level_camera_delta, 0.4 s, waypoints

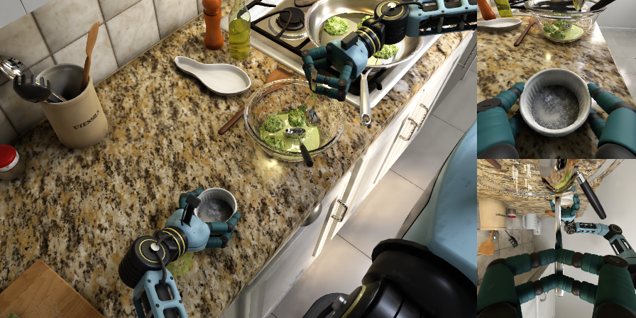R 136 615 598, -77 25 -58, 60 0 -80, 0, tips 19 -5 108, 19 5 108, -19 6 107, -19 -5 108. L -50 796 420, 48 53 70, 82 1 -57, 81, tips 18 47 131, 19 -50 132, -19 -48 131, -19 45 131. Camera 825, 0 82 57, 100 0 0

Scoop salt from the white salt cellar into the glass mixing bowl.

R500500500t500508494i500489491m500491493r500509492 L500500500500500500485t500480500i501531498m501529497r501472497
